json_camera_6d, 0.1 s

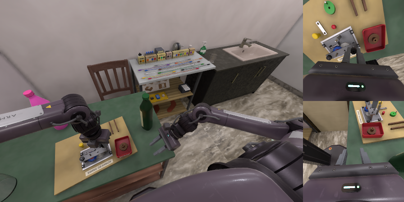R 13 231 568, -71 66 27, -39 -68 62, 40. L -238 216 571, 0 68 74, 100 2 -2, 17. Base. Camera 665, 0 -68 -73
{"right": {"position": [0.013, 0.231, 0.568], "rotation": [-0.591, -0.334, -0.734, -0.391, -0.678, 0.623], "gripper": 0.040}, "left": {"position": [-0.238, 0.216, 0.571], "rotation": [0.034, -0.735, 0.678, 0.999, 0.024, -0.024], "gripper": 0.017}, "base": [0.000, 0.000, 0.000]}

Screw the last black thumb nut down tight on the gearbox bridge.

{"right": {"position": [0.013, 0.231, 0.568], "rotation": [-0.592, -0.333, -0.734, -0.391, -0.678, 0.623], "gripper": 0.040}, "left": {"position": [-0.237, 0.221, 0.576], "rotation": [-0.036, -0.734, 0.678, 0.999, -0.027, 0.024], "gripper": 0.010}, "base": [0.000, 0.000, 0.000]}
